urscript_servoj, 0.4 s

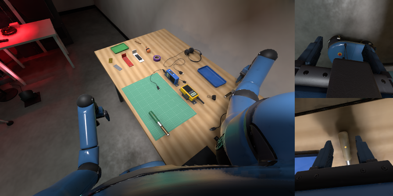R joints 57 55 48 -2 -96 -163, 439 -777 850, 4 -13 -99, -96 -28 0, 52. L joints -6 13 101 0 -114 6, 501 172 737, 0 0 -100, 0 -100 0, 94. Torso joints 547. Base. Camera 99 -21 1462, 55 -16 -82, -29 -96 0
servoj([0.9892, 0.9686, 0.8308, -0.0369, -1.6696, -2.8497]) # right
rq_move(114) # right
servoj([-0.1025, 0.2259, 1.7608, -0.0001, -1.9870, 0.1025]) # left
rq_move(0) # left
set_torso([0.547])
set_base([0.000, 0.000, 0.0000])

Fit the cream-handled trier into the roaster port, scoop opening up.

servoj([0.9899, 0.9715, 0.7233, -0.0373, -1.5632, -2.8472]) # right
servoj([-0.1022, 0.2254, 1.7604, 0.0001, -1.9860, 0.1023]) # left
